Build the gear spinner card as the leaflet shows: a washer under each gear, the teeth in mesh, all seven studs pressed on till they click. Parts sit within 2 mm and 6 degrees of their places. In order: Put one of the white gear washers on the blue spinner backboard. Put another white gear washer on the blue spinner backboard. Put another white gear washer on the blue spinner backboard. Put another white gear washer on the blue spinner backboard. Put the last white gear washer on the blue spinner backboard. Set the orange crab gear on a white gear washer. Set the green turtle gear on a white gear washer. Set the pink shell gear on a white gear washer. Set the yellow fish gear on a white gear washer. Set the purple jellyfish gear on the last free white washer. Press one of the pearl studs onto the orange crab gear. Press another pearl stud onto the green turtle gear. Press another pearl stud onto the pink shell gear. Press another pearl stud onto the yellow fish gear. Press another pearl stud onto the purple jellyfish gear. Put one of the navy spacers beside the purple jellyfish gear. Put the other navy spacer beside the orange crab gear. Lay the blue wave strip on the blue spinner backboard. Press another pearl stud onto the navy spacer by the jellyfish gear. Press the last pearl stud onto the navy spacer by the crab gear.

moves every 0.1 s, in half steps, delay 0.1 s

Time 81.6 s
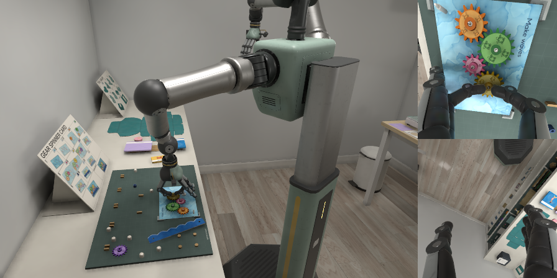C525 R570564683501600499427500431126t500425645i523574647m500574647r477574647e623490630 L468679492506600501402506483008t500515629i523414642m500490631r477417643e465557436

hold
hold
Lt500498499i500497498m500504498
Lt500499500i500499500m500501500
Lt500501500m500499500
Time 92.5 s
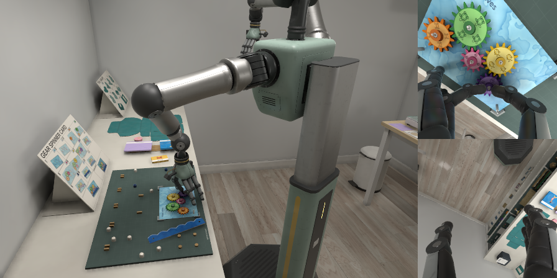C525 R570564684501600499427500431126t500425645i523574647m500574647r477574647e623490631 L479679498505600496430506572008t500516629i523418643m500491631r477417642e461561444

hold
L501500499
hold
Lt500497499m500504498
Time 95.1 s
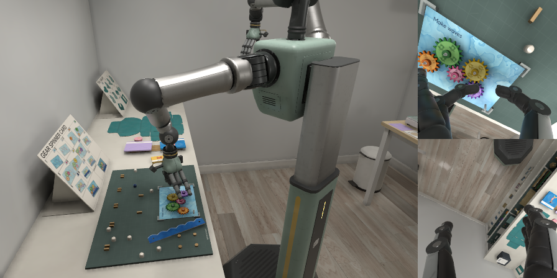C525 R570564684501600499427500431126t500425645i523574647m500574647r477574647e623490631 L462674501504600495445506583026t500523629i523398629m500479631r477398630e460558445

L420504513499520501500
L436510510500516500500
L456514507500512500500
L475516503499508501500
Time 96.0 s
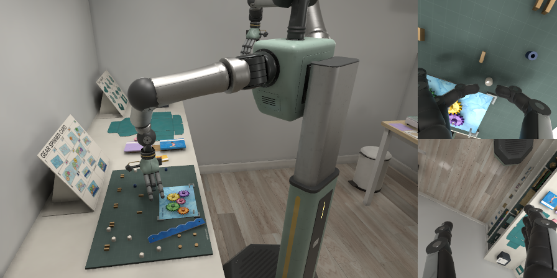C525 R570564683501600499427500431126t500425645i523574647m500574647r477574647e623490630 L443677504503600493459507591026t500523629i523398629m500479631r477398630e457560452

L501520501t500495500m500505500
L501522501m500505500
L503516500500502500500t500496500m500505500
L503508497m500505500
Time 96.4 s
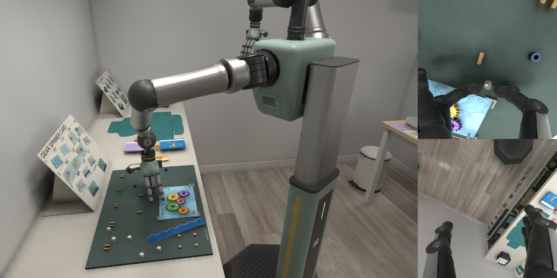C525 R570564684501600499427500431126t500425645i523574647m500574647r477574647e623490630 L443681504503600493459507591018t500519629i523398629m500483631r477398630e456561454

L501502499t500497500m500505500
Lt500496500m500505500
Lt500499499m500504498
Lt500495496i500505504m500511493r500502502
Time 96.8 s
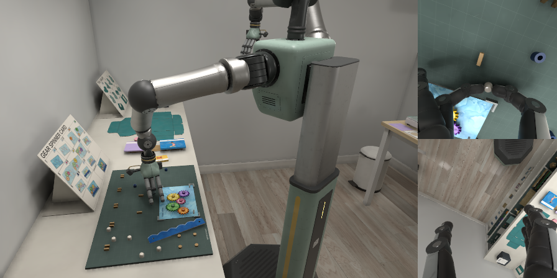C525 R570564683501600499427500431126t500425645i523574647m500574647r477574647e623490630 L443682504503600493460507591011t500516630i523398629m500488632r477398630e456562454

Lt500491493i500506505m500517488r500505504
L503496500t500490493i500506505r500508506
L503484500500498500500t500488493i500506505m500518489r500507505
L504470496t500487493i500506505m500519489r500507505
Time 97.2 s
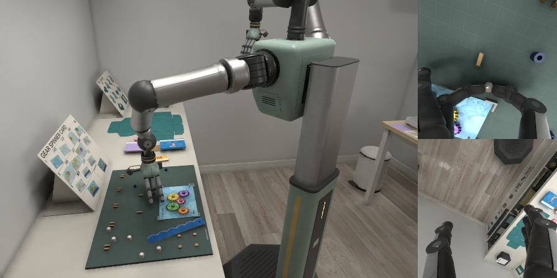C525 R570564684501600499427500431126t500425645i523574647m500574647r477574647e623490630 L443682504503600493460507591009t500516629i523403634m500489630r477405635e456561454

L514454486500494500500i500507505r500507504
L529442476500490500500i500507504m500519488r500507504
L548452457500488500500i500506504r500507504
L566470439500488500500i500507504m500519487r500507504
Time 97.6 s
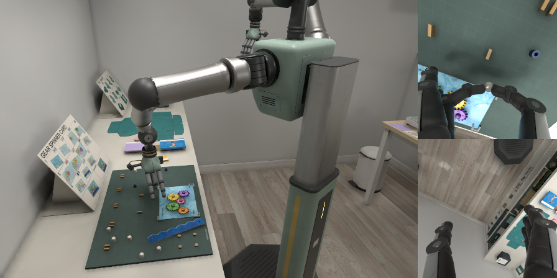C525 R570564684501600499427500431126t500425645i523574647m500574647r477574647e623490630 L447672500503600494455507589009t500515629i523412640m500489631r477413640e460557444

L577486430500486500500i500506503r500507504
L580494430500486500500i500504502r500507503
L581498429500486500500i500503501
L579500429501486499500i500504501
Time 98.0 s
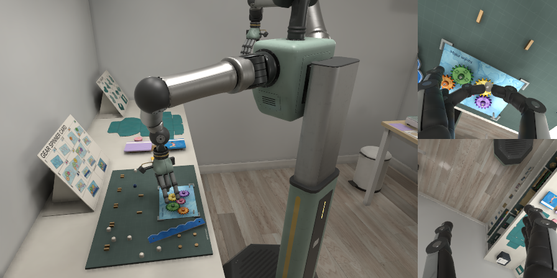C525 R570564683501600499427500431126t500425645i523574647m500574647r477574647e623490631 L463669485503600494446507584009t500515629i523418643m500489631r477421644e471553429

L570502437501488499500e550482449
L560502444500490500500e548488457
L545504460500492500500
L531506474
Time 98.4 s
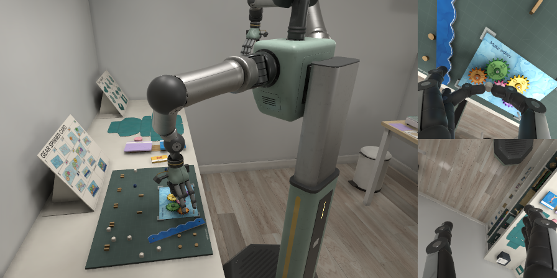C525 R570564683501600499427500431126t500425645i523574647m500574647r477574647e623490631 L477670472504600495439506579009t500515629i523422644m500489631r477423645e480550419

L517506486499498499500
L506504494
L500502500
hold
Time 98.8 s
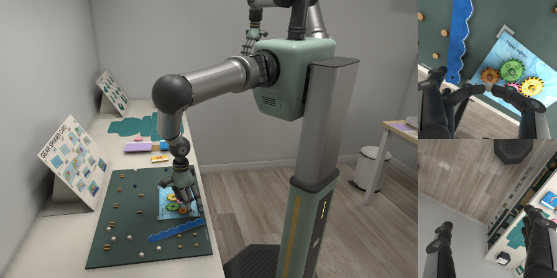C525 R570564684501600499427500431126t500425645i523574647m500574647r477574647e622490631 L480671470504600494437507578009t500515629i523422644m500489631r477423645e481549418

hold
hold
L501514499
L501526499
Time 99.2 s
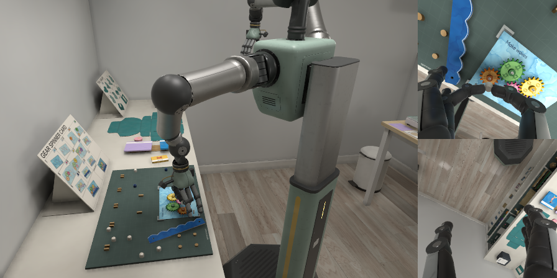C525 R570564683501600499427500431126t500425645i523574647m500574647r477574647e623490631 L480672470504600494437507578009t500515629i523422644m500489631r477423645e480550419

L501524499
L503512500
L501508499
L501506499
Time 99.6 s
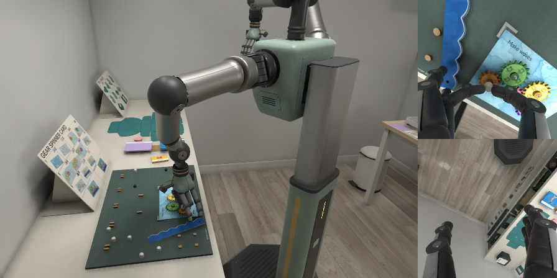C525 R569564684501600499427500431126t500425645i523574647m500574647r477574647e623490631 L480676470505600494438507578009t500515629i523422644m500489631r477423645e478551421

hold
hold
hold
L503504500
L503510500
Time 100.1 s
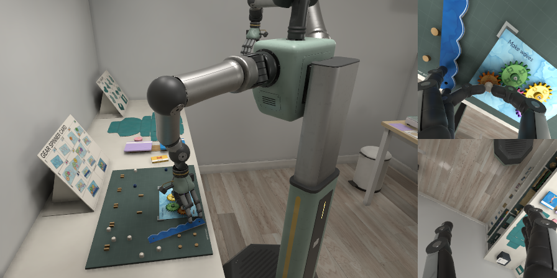C525 R570564684501600499427500431126t500425645i523574647m500574647r477574647e623490631 L480677470504600494438507578009t500515629i523422644m500489631r477423645e477551422

L501512499
L501512499
L503512497
L503510497
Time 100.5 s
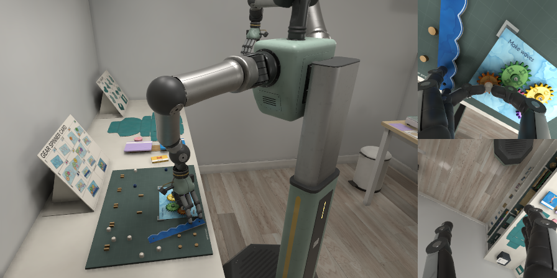C525 R570564684501600499427500431126t500425645i523574647m500574647r477574647e623490631 L480678470504600494438507578009t500515628i523422644m500489630r477423645e477551422

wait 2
L503504497t500494497m500511496
L503498497t500500501m500501500
L503498497t500501500m500499500
hold
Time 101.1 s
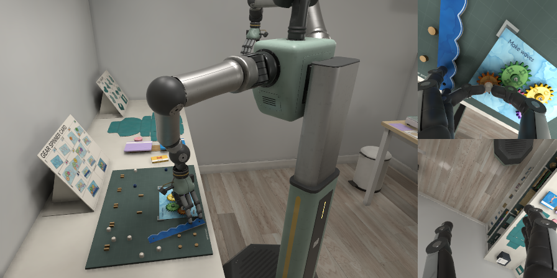C525 R570564684501600499427500431126t500425645i523574647m500574647r477574647e623490631 L480678470504600494438507578010t500516629i523422644m500489630r477423645e477551422

Lt500501499m500499500
L503496497t500502499i500498499m500498500r500498499
L501486496500498500500t500506500i500496498m500494500r500495498
L500476492501496501500t500508501i500486493m500492500r500488494
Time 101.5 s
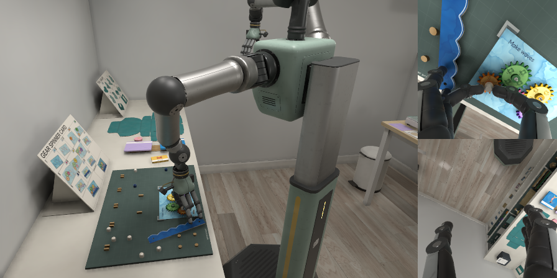C525 R570564684501600499427500431126t500425645i523574647m500574647r477574647e623490630 L480677469505600494437508577015t500519628i523420644m500486630r477421644e478551421

L493478473501490501500t500505501i500486492m500493501r500486492
L484484448500482500500t500502500i500484490r500487492
L475492425500476500500i500489492r500488492e552484459
L471498413500474500500i500492494r500491493
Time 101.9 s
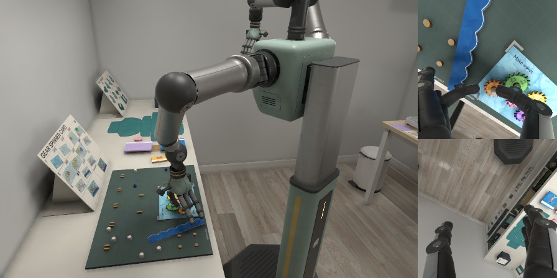C525 R570564684501600499427500431126t500425645i523574647m500574647r477574647e623490631 L477673462505600495430507571026t500523629i523404634m500480630r477407636e484548416

L469500408500472500500i500495496r500493494
L469498406500472500500
L469498406500472500500e541490478
L471500410499474501500
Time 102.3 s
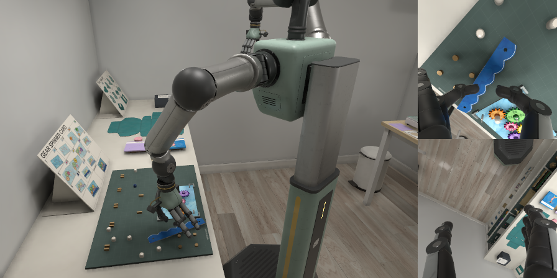C525 R570564683501600499427500431126t500425645i523574647m500574647r477574647e623490631 L471673442506600496417507555027t500523629i523397629m500479631r477398630e495543409

L474506418499474501500
L480512432500478500500
L487516453500484500500
L493516473499490501500
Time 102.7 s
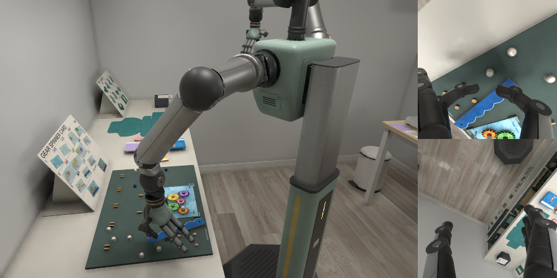C525 R570564683501600499427500431126t500425645i523574647m500574647r477574647e622490631 L465676424507600497408507538027t500523629i523397629m500479631r477398629e499543407

L497508489
hold
L503498500
hold
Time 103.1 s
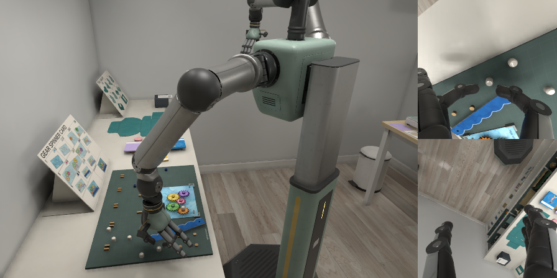C525 R569564683501600499427500431126t500425645i523574647m500574647r477574647e622490631 L464677423507600497407507536027t500523629i523397629m500479631r477398629e498543407

hold
hold
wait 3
L501510501t500496500m500503500
L499520501t500495500m500505500
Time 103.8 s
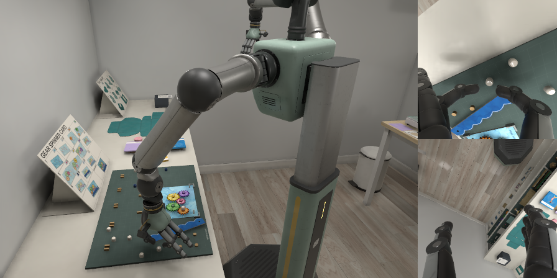C525 R570564683501600499427500431126t500425645i523574647m500574647r477574647e622490631 L464678423506600497407507536026t500523629i523397629m500479631r477398629e497544408

L499520501m500505500
L500516500t500496500m500505500e490510504
L503510500m500505500e496510501
Lt500497500m500505500
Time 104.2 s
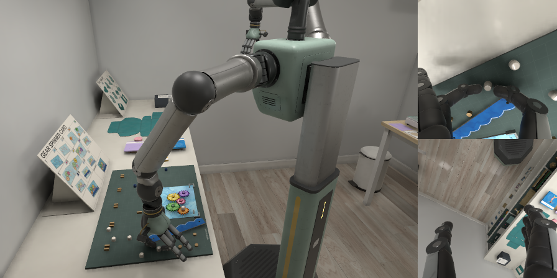C525 R569564683501600499427500431126t500425645i523574647m500574647r477574647e622490631 L464682423507600497407507536017t500519629i523397629m500484631r477398629e495545409

L503498500t500497500m500505500
Lt500499500m500501500
Lt500497498i500501501m500507496r500502502
Lt500492495i500504504m500514491r500504503
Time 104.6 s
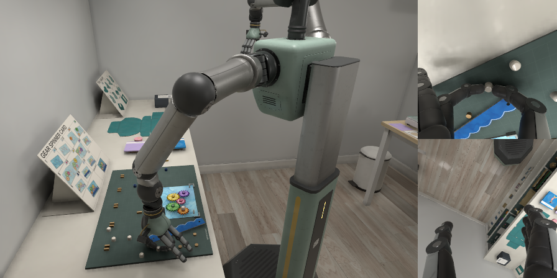C525 R570564683501600499427500431126t500425645i523574647m500574647r477574647e623490631 L464682423506600497407507536011t500517629i523397629m500488631r477398629e495546409

L503496500t500489492i500507506m500519487r500506505
L503484500501498501500t500490494i500507506m500516490r500506505
L503468503501494501500t500488493i500507505m500518489r500506505
L504450518500488500500i500506505m500519489r500507505
